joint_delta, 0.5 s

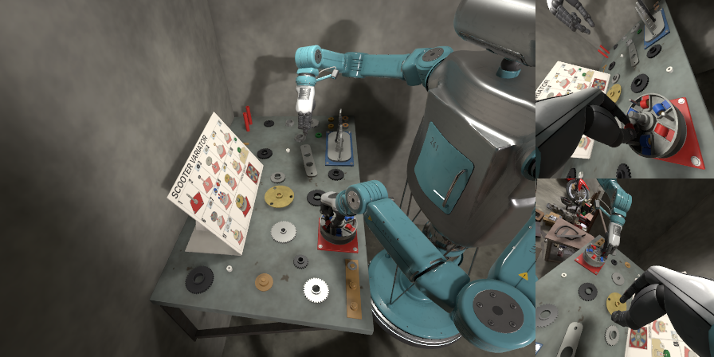R joints 67 60 -42 110 97 -80 -21, 459 -241 223, 0 0 -100, 42 91 0, 10, tips 15 29 125, 15 65 126, 6 43 74. L joints 75 38 -80 115 61 -58 7, 451 51 89, 12 6 -99, -37 93 1, 2, tips 15 -36 124, 15 -61 126, 6 -45 62. Torso joints 309. Base. Camera 602 536 757, 1 -73 -69, -99 9 -12

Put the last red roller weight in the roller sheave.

R500500500500500500500501t500501500i500499500m500500500 L493499496493498507490499t501492498i501508498m500500500 B500500500
